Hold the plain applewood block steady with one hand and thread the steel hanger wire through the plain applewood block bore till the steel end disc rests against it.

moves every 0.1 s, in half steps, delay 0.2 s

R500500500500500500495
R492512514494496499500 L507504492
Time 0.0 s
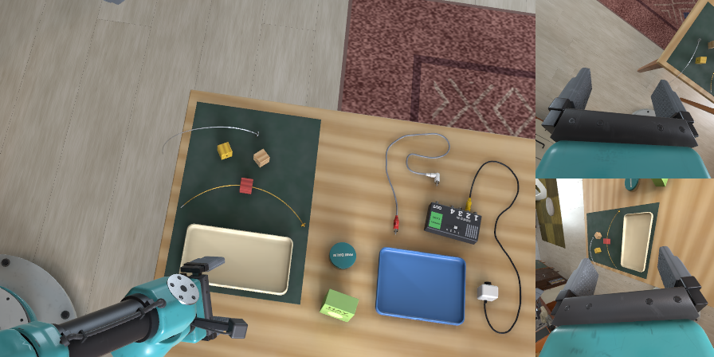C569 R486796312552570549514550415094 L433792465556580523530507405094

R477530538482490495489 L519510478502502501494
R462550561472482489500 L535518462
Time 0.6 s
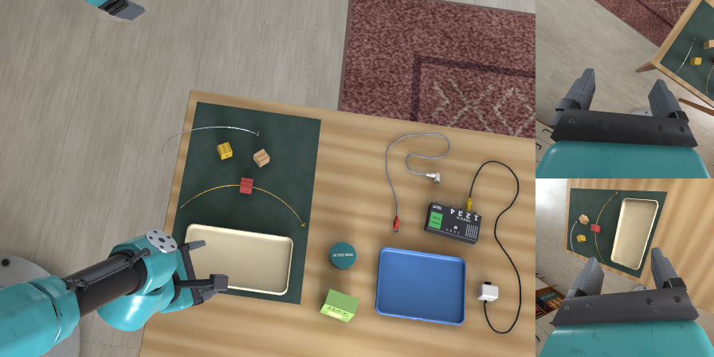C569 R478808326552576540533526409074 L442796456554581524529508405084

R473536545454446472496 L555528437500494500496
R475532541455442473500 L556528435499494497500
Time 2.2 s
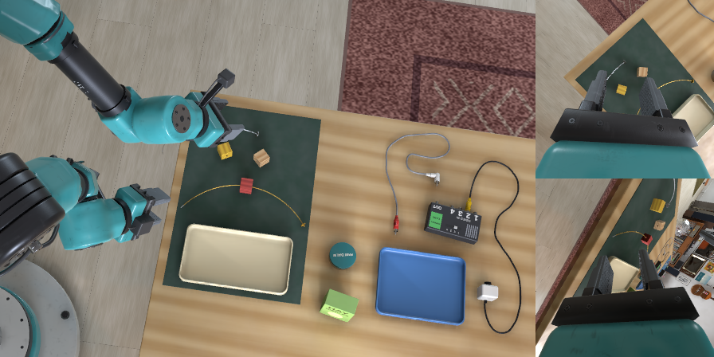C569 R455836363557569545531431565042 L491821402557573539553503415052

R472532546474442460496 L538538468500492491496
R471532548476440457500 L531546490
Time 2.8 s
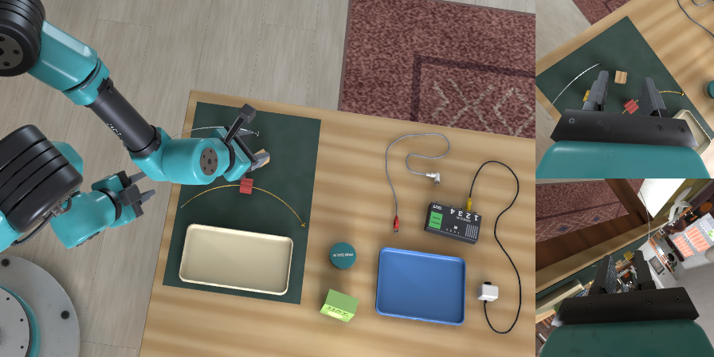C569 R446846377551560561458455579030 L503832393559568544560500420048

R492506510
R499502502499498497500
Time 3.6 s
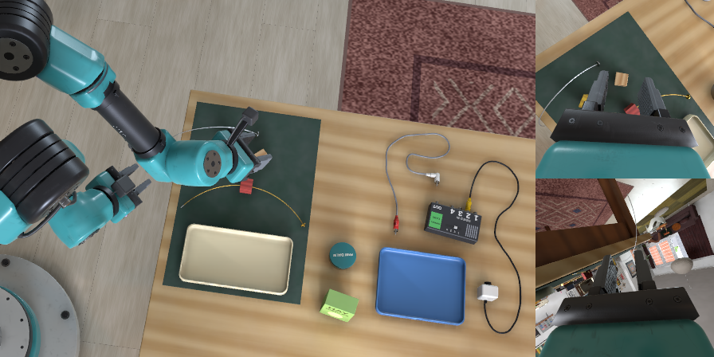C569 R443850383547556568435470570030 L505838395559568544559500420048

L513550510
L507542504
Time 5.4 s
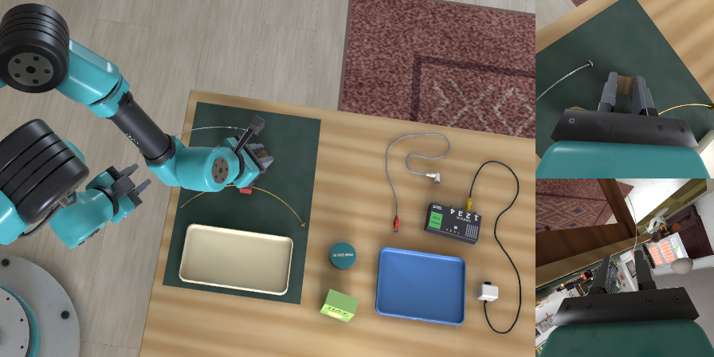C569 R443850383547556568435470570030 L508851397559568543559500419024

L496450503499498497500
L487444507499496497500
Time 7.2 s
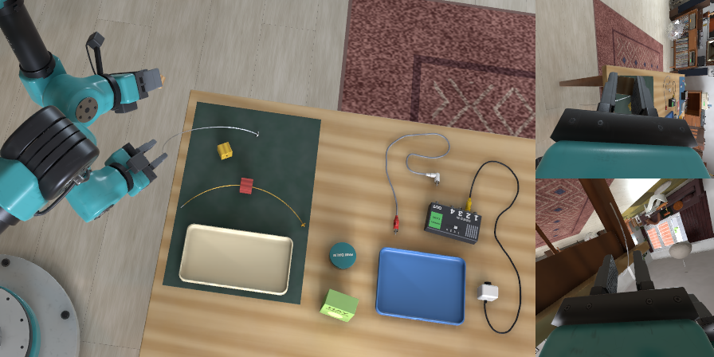C569 R450863404558540571435470570027 L448825429566550556572436474024

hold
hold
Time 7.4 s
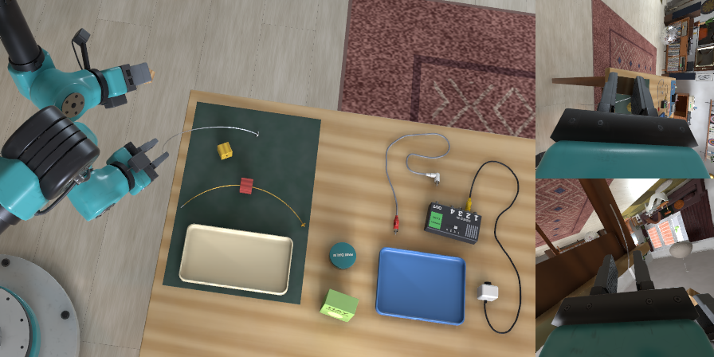C569 R451864405559539571435470570027 L444826431567549556569430479024

R505504507500500500497
R508506514
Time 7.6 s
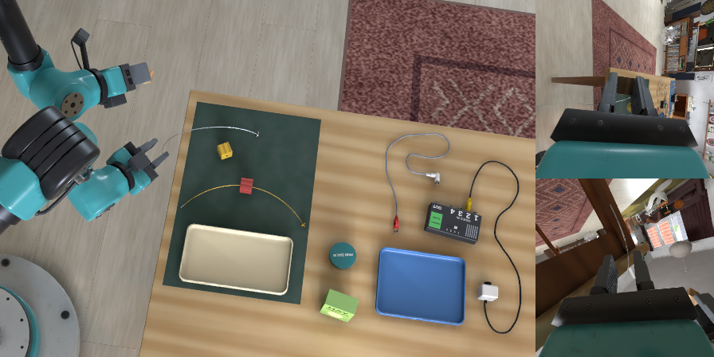C569 R451864405559539571435471570027 L444826431567549556569430479024

R508508518
R509510521502500501500
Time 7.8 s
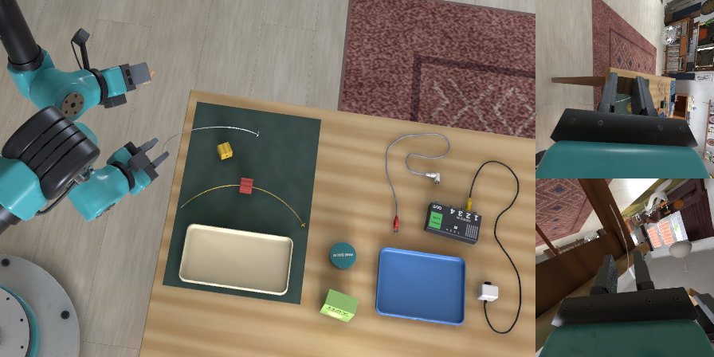C569 R451864406559539571435470570024 L444826431567549556569430479024

R510510519
R512508516500500500496
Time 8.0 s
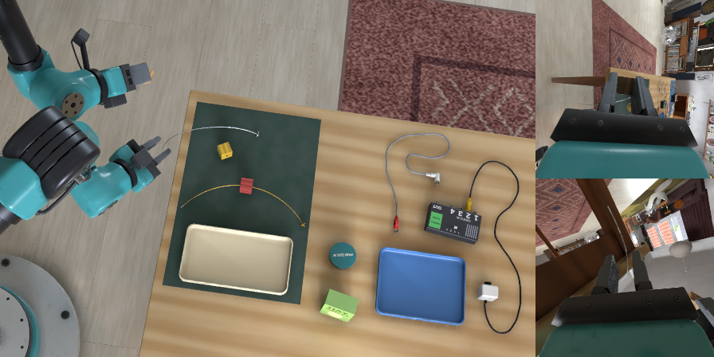C569 R452865407559539571435470570024 L444826431567549556569430479024

R511508513
R509508512
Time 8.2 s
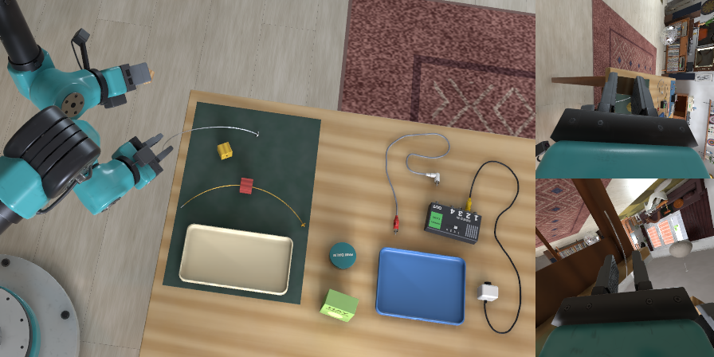C569 R453866410559538571435470570024 L444826431567549556569430479024

R508506511
R507504508
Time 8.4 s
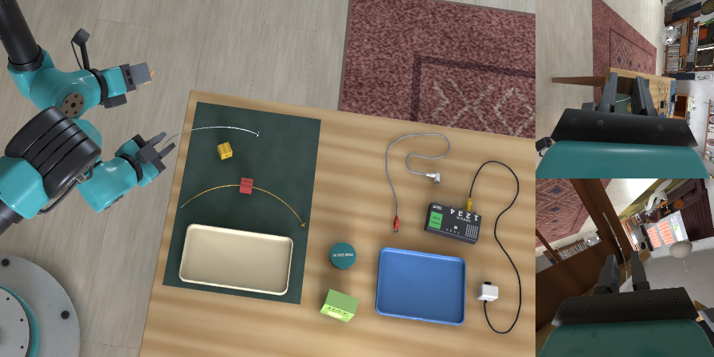C569 R454867411559539571435470570020 L444826431567549556569430479024

hold
R502500501500500500497
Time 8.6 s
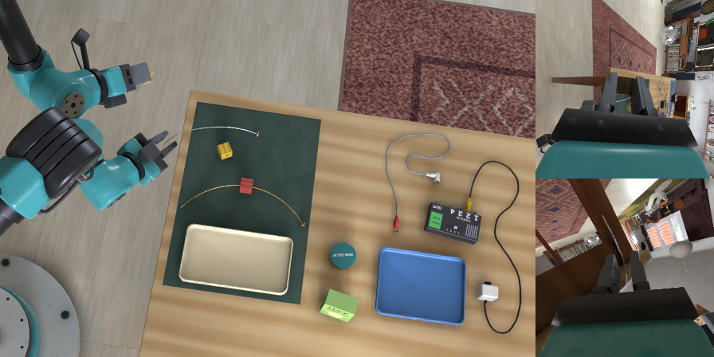C569 R455868413559538571435470570020 L444826431567549556569430479024

R500500500
hold
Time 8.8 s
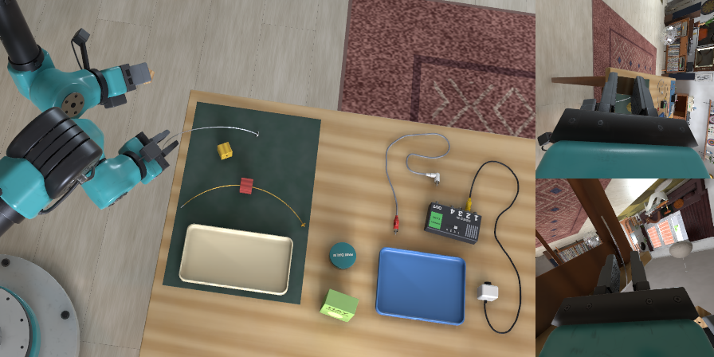C569 R456868413559539571435470570020 L444826431567549556569430479024

hold
hold
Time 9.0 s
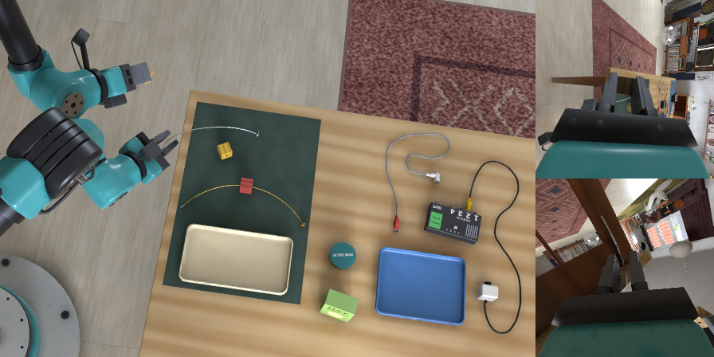C569 R456868413559538571435470570017 L444826431567549556569430479024

R500500500500500500496
hold
R500500500500500500497
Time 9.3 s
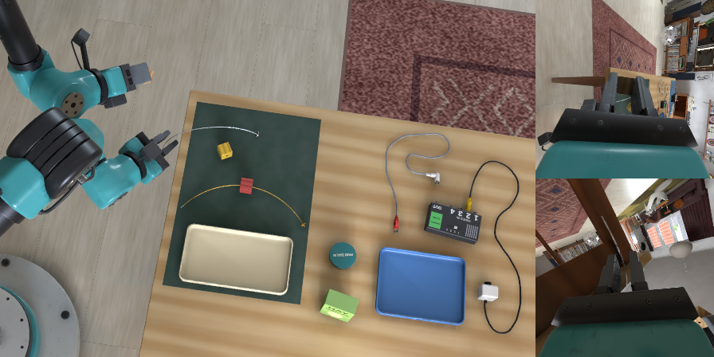C569 R456868413559538571435470570017 L444826431567549556569430479024

hold
R500500500500500500497
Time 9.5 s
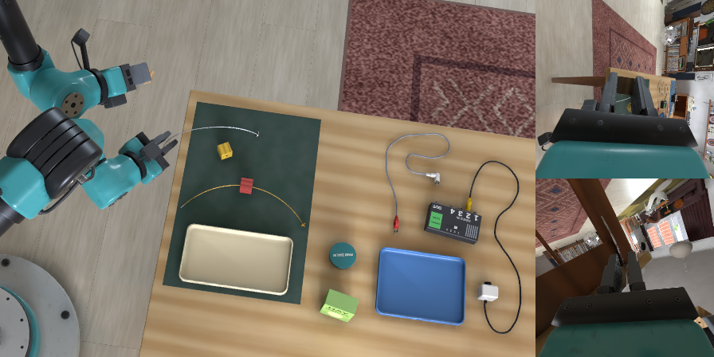C569 R456868413559538571435470570013 L444826431567549556569430479024

hold
R500500500500500500497
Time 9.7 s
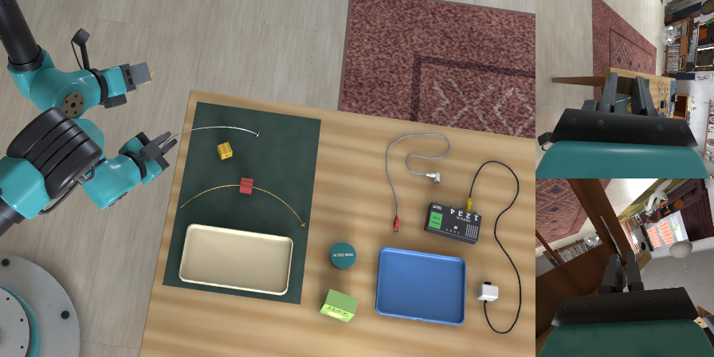C569 R456868413559538571435470570010 L444826431567549556569430479024

hold
R494492494497496505500
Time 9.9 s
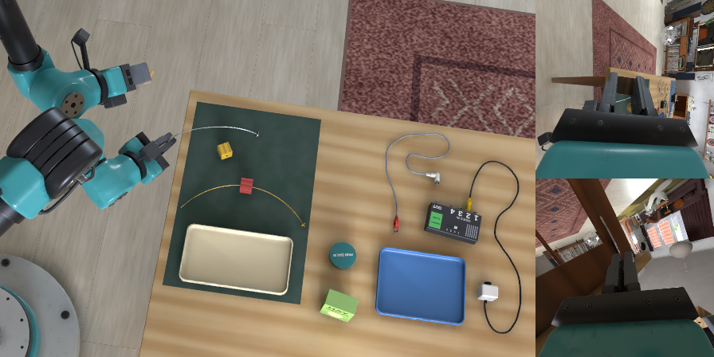C569 R456868413559538571435470570005 L444826431567549556569430479024

R485476485490490513500
R480462475486484522500
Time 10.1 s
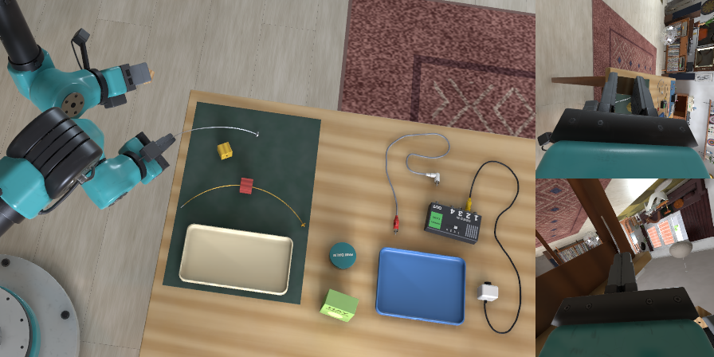C569 R456868413559538571435470570000 L444826431567549556569430479024

R477452467482480529500
R478448465478480531500
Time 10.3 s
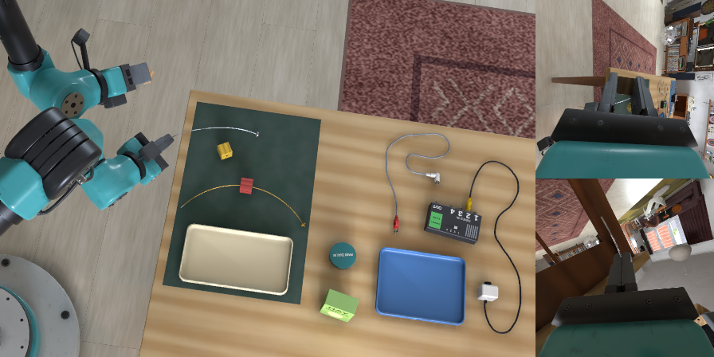C569 R454866411554543572434469568000 L444826431567549556569430479024

R484446466476480530500
R496448470474478527500
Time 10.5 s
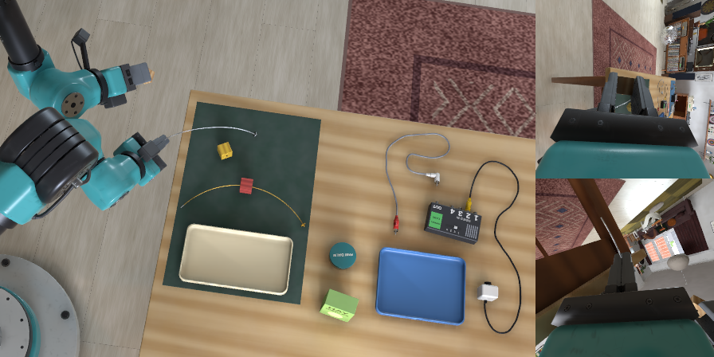C569 R452861408544553572432467566000 L444826431567549556569430479024

R504450472470480525500
R512454475468482521500
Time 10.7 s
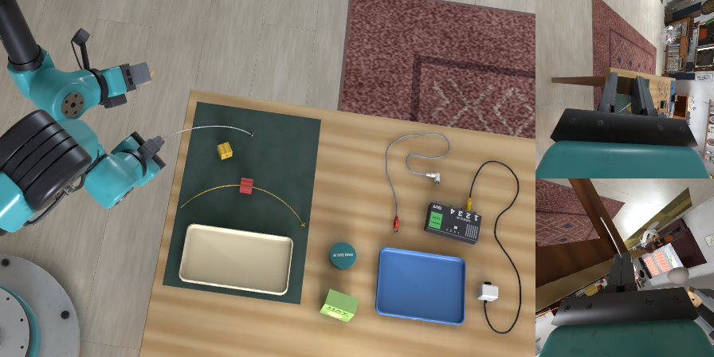C569 R450855404532564570431465564000 L444826431567549556569430479024

R519454478466482520500
R527460481465484517500
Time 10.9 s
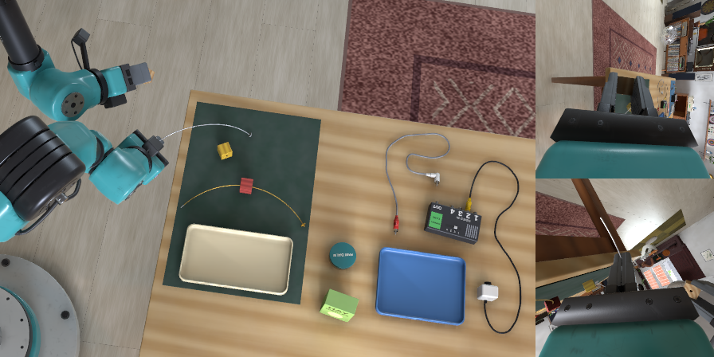C569 R450850401521573565430465562000 L444826431567549556569430479024

R531460485466484516500
R531462490469486515500 L500500496501500498500
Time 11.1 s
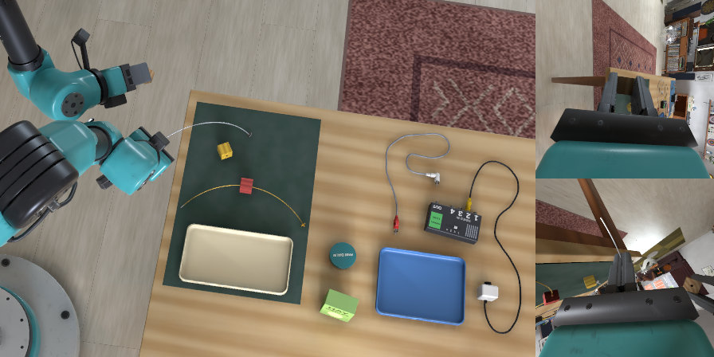C569 R452845399512582556428468561000 L444826431567549556569430479024

R536462493464486515500 L503500481
R540466495461488513500 L509500459499502497500
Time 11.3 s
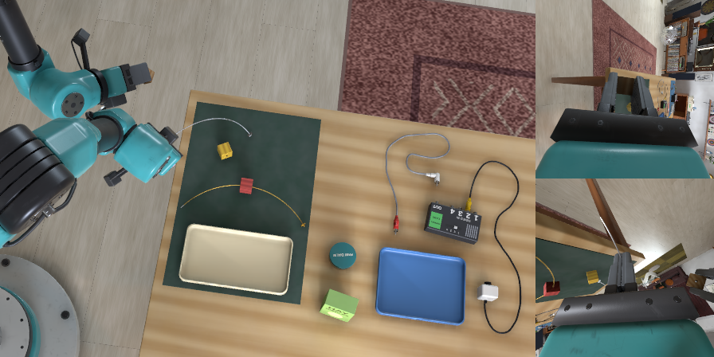C569 R455841397504589546426472561000 L444826431567549556569430479024

R537470500460490510500 L512500438497504496500
R534474505459492505500 L515500424498506495500
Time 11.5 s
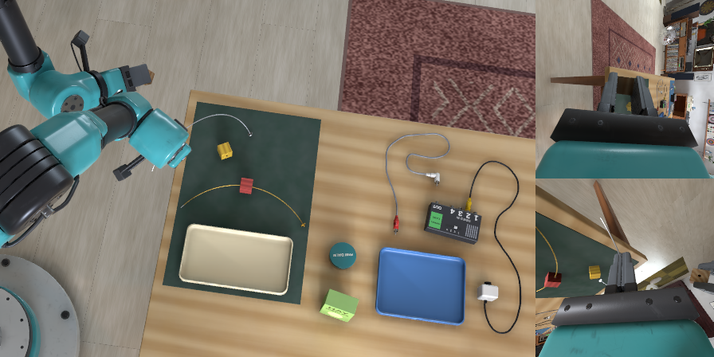C569 R459836396497594534424475561000 L444826429567549556568430479024

R534480509458494502500 L517502416497508494500
R531486515458496502500 L517500416497508494500
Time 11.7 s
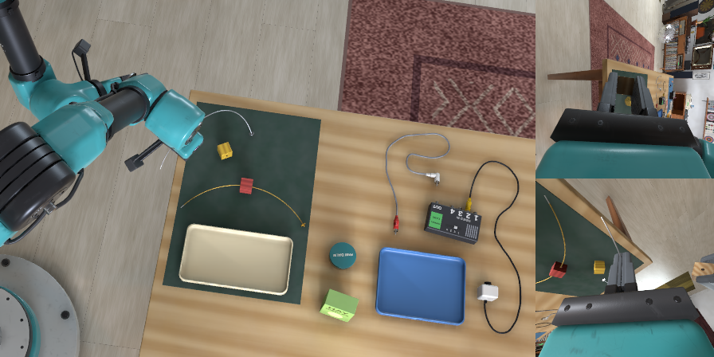C569 R463833396492598520423481561000 L446826423569548554567429478024

R526492519457498499500 L516500417498506495500
R524498523456500496500 L517500416499506493500
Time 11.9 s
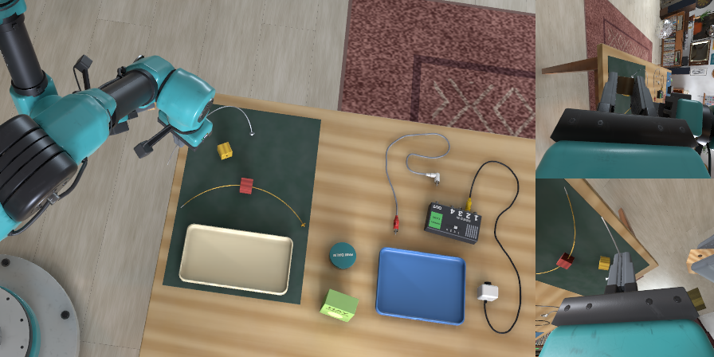C569 R467830397491600504421490561000 L448826414571547552564427477024

R523506524457502495500 L519500421498506492500
R521512528458506493500 L525500429497508494500
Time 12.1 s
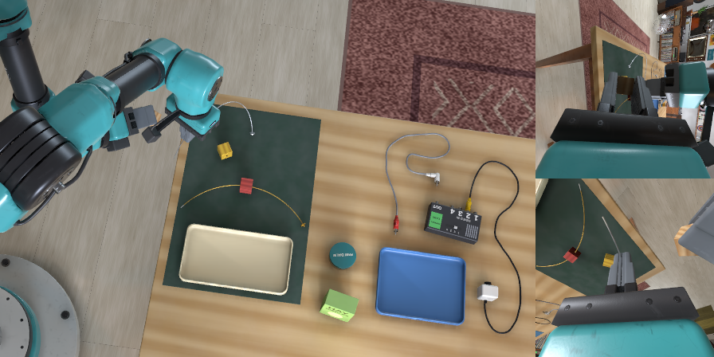C569 R470829399491599488421500561000 L450826405574546550562426476024

R517516528464508491500 L536500456497506496500
R512516523473506492500 L543500480497506496500
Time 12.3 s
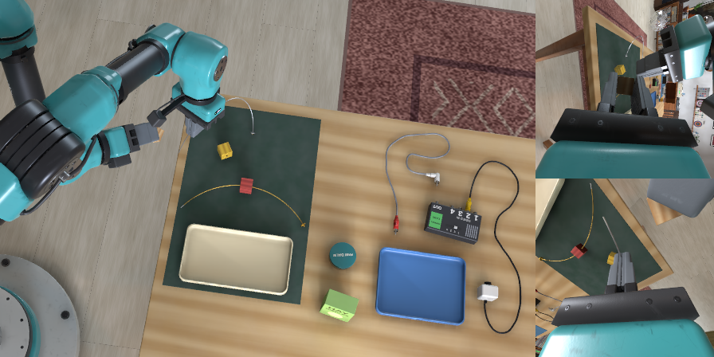C569 R472829401492597476421508561000 L451826398575544549560424476024

R505510512487504495500 L539498496
R500506504 L529498502499502497500
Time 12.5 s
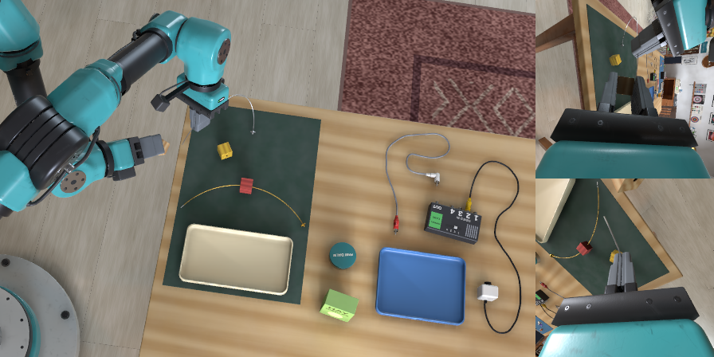C569 R474831405494591460424522561000 L456826391578543546558422475024

L515500502
hold
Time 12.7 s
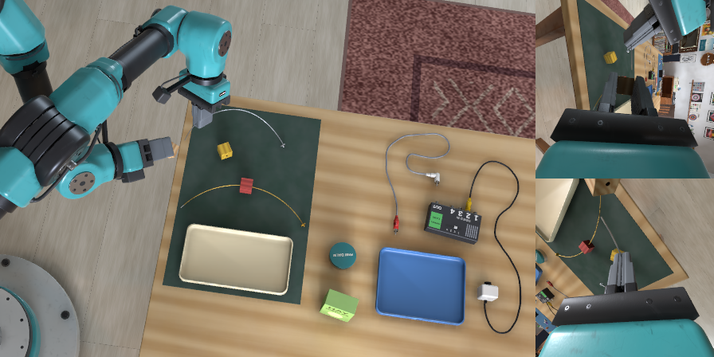C569 R475832406495589455425527560000 L459826390579542545557422474024

hold
hold
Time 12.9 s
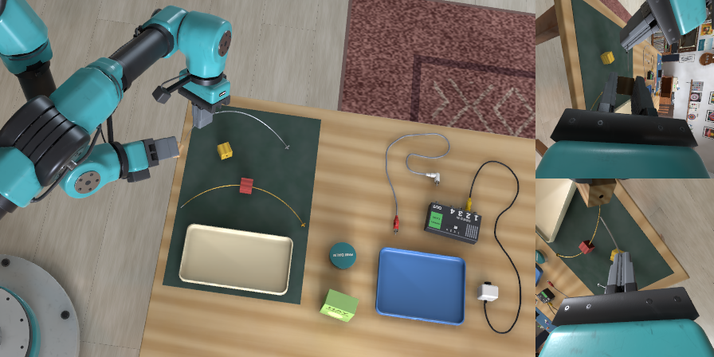C569 R475832406496589454425527561000 L462826390579542544556421474024

R497496501506500494500
R492490502510500490500
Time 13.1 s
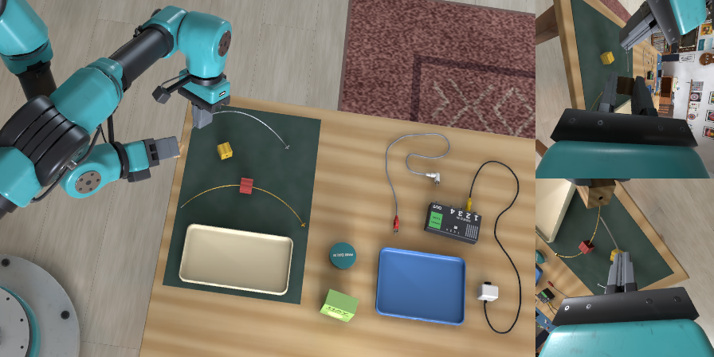C569 R475832406496589454425527560000 L462826390579542544556421474024

R489486503514502487500
R492490502513502489500
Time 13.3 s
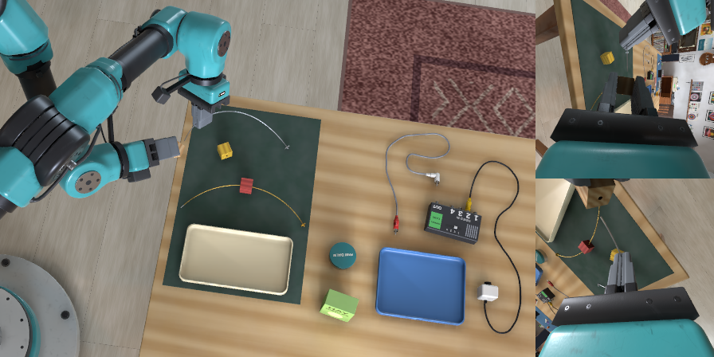C569 R475832407497590456426528561000 L462826390579542544556421474024

R496492500508502493500
hold
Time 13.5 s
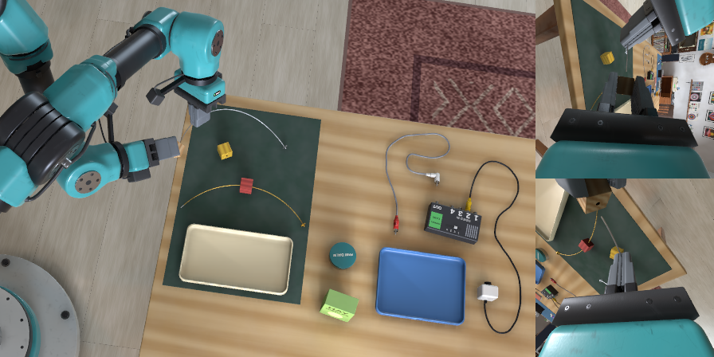C569 R473830407501592460427528563000 L462826390579542544556421474024

hold
hold
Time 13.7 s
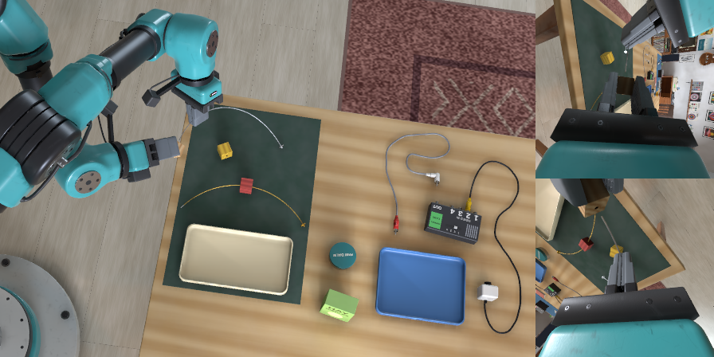C569 R473830407504593463429528564000 L462826390579542544556421474024

hold
R499502497496496500500
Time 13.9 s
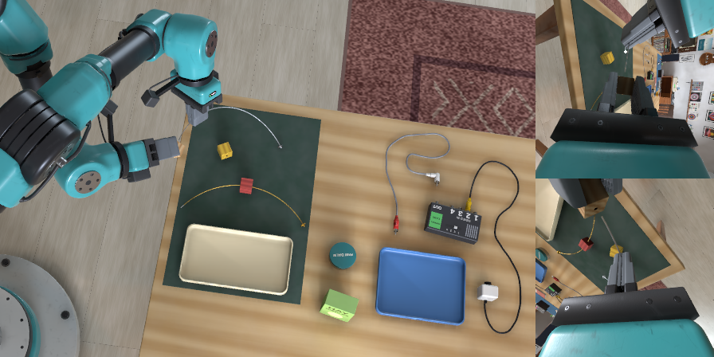C569 R473829407504593464429528564000 L462826390579542544556421474024

R495502493492492502500
R491502491495492502500
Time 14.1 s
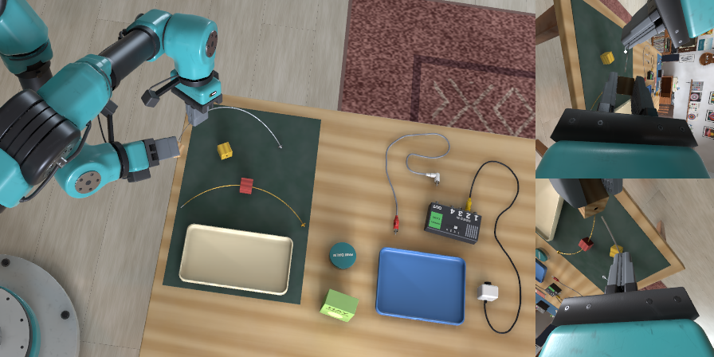C569 R473829407504593463429528564000 L462826390579542544556421474024

R492500489501492498500
R492498489504492497500
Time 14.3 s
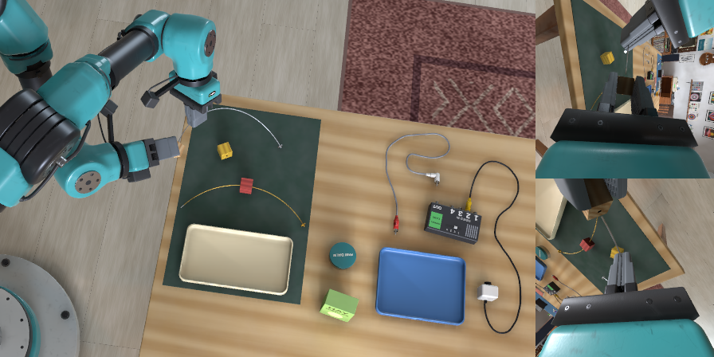C569 R472830406504592461427529561000 L462826390579542544556421474024

R492498489501490498500
R489498487498482499500
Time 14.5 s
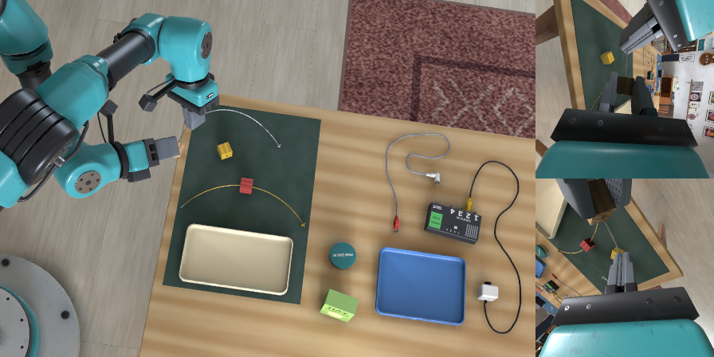C569 R471830404506592462425530559000 L462826390579542544556421474024

R485498485496474500500
R485498482491468500500
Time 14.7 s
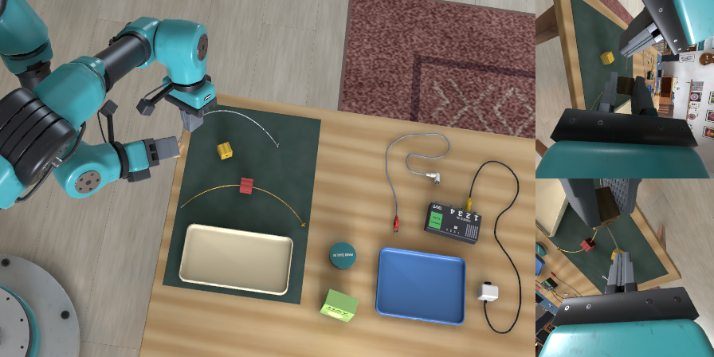C569 R470830403509592462422530555000 L462826390579542544556421474024

R487500482489468499500
R488500484490470497500
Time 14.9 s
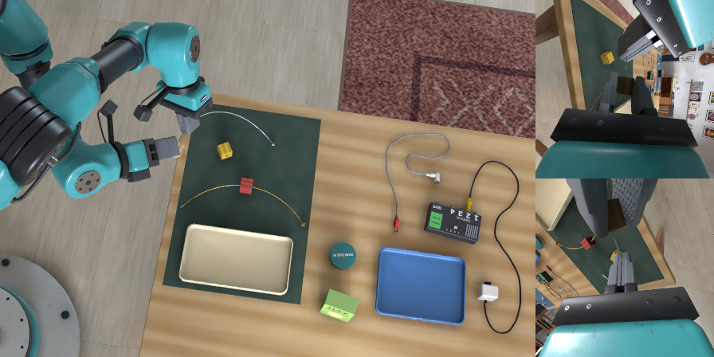C569 R469829401513591461417531546000 L462826390579542544556421474024

R490498485492474498500
R493500492496486500500
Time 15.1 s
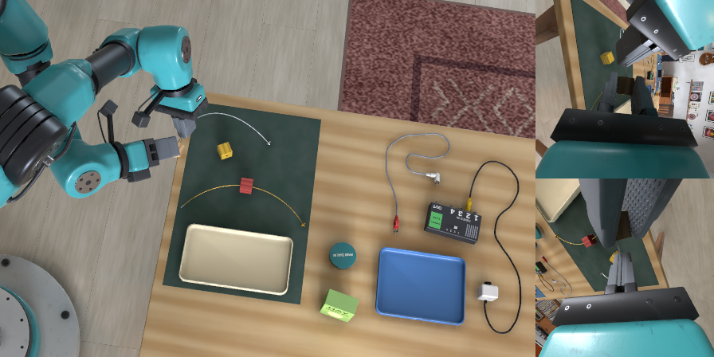C569 R467829399518589459412534534000 L462826390579542544556421474024

hold
hold
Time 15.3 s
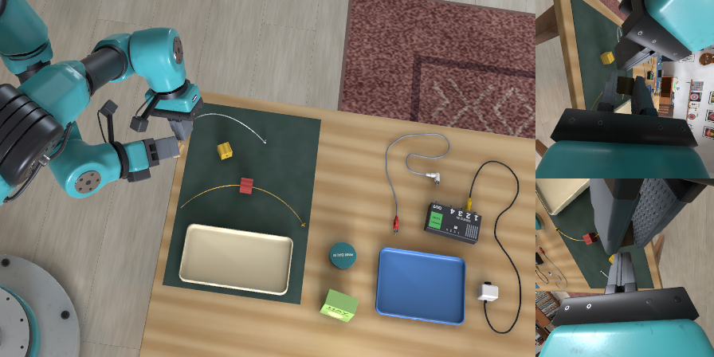C569 R466829398523588459410535525000 L462826390579542544556421474024

R501500498
R501500498498500499514
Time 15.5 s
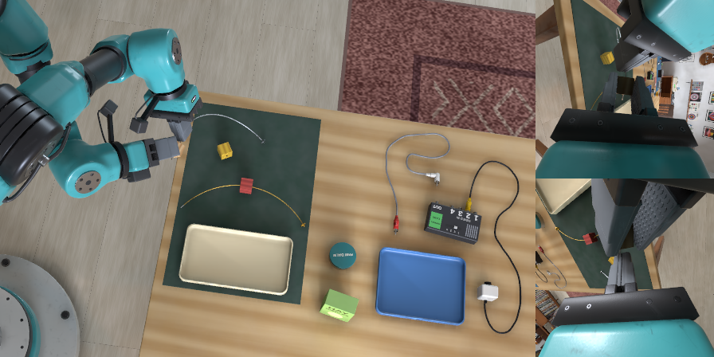C569 R466829398523588459410535525000 L462826390579542544556421474024

hold
R500500500500500500500
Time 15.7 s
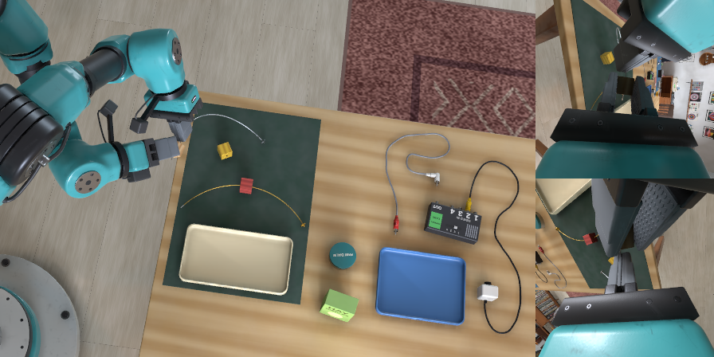C569 R466829398523588459410535525000 L462826390579542544556421474024

R500500500
R500500500502502501504
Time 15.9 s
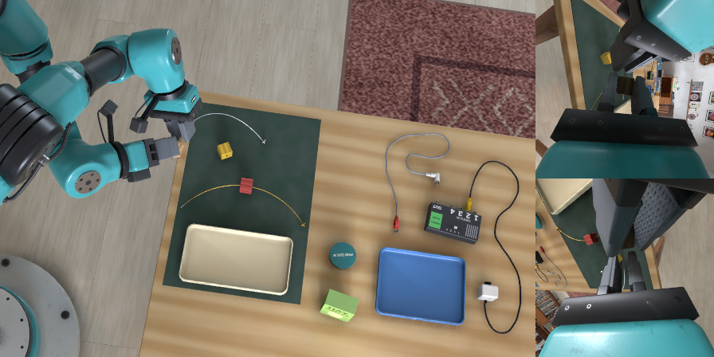C569 R466829398523588458410535525014 L462826390579542544556421474024

R502500505507508508500
R506502510511518517506
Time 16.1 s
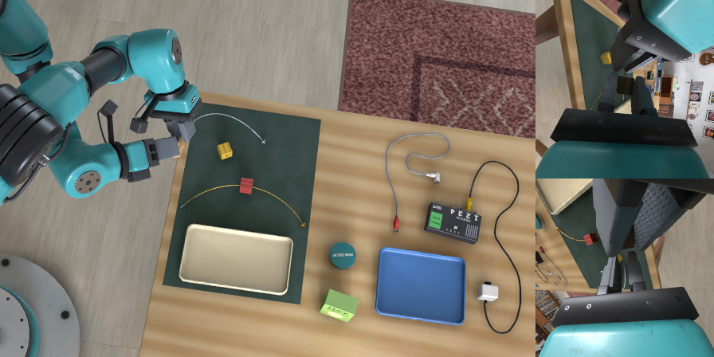C569 R466829398523588458410535525018 L462826390579542544556421474024

R510502515516526525500
R510502519520532530506
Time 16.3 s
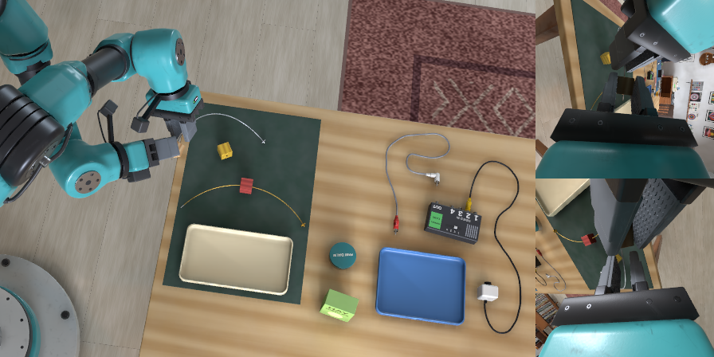C569 R467829398517590460410531530023 L462826390579542544556421474024

R511502522522534530500
R512502520522534530506
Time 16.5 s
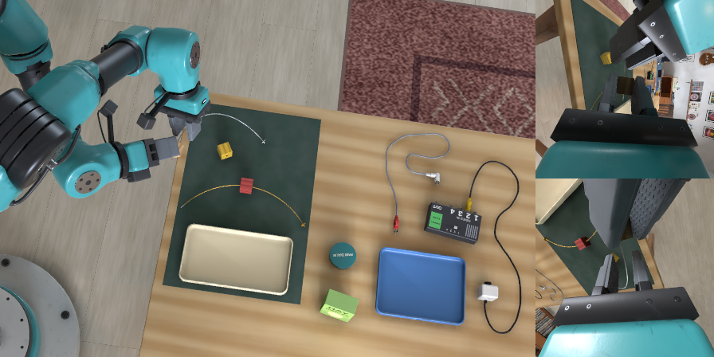C569 R468830400504594465411519541029 L462826390579542544556421474024

R512500520522534530500
R515500522524534531500
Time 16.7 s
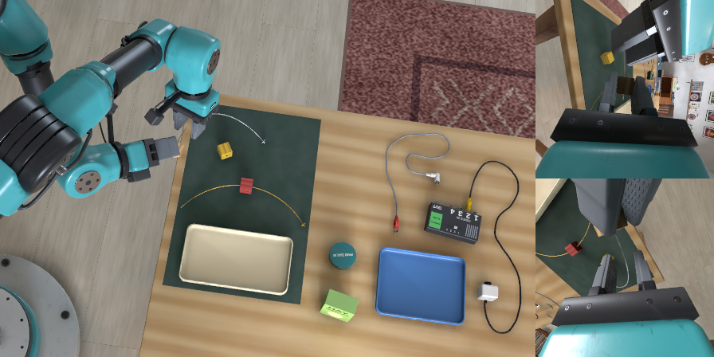C569 R469830403489596473416506553035 L462826390579542544556421474024

R514506524522534530500
R520512522522536530500
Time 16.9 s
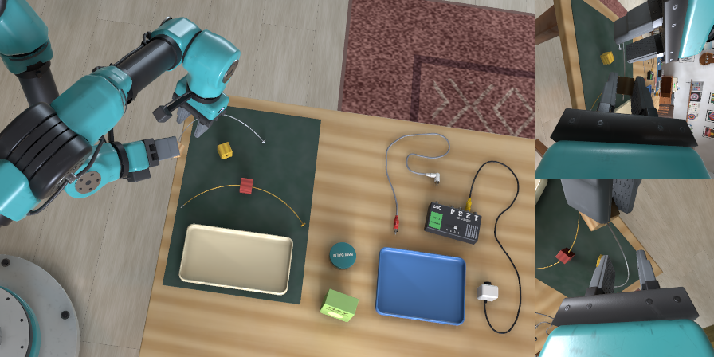C569 R470830405475595484424491564036 L462826390579542544556421474024

R521518523522536530500
R522520526522536530503
